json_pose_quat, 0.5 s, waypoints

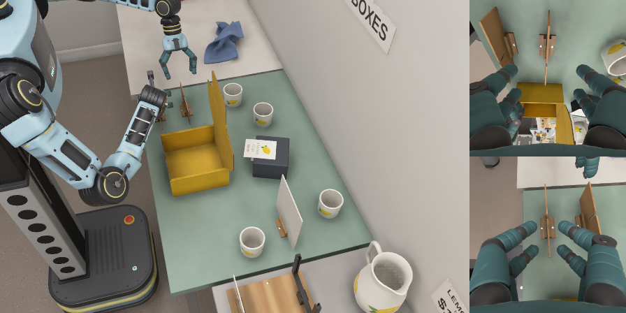R 362 104 128, 3 71 -71, 100 -4 0, 25, tips 19 -21 131, 19 21 131, -19 21 131, -19 -21 131. L 463 208 153, 2 -38 -93, 100 6 0, 72, tips 19 43 131, 19 -45 131, -19 -45 131, -19 45 131. Base. Camera 365 -962 1107, 15 61 -78, 97 -25 0
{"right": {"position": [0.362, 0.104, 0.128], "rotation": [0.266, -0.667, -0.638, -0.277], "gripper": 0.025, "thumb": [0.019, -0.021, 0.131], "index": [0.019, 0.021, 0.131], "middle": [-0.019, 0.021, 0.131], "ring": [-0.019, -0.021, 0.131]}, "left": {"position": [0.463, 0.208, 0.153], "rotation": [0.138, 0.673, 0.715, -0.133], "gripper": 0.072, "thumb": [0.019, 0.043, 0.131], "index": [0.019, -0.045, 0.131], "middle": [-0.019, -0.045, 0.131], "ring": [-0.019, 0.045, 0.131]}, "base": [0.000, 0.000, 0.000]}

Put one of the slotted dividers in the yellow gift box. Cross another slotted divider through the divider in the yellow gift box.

{"right": {"position": [0.361, 0.104, 0.128], "gripper": 0.026, "thumb": [0.019, -0.021, 0.132], "index": [0.019, 0.022, 0.131], "middle": [-0.019, 0.022, 0.131], "ring": [-0.019, -0.022, 0.131]}, "left": {"position": [0.462, 0.209, 0.132], "rotation": [0.140, 0.672, 0.715, -0.129], "gripper": 0.032, "thumb": [0.019, 0.024, 0.131], "index": [0.019, -0.024, 0.131], "middle": [-0.019, -0.024, 0.131], "ring": [-0.019, 0.024, 0.131]}}
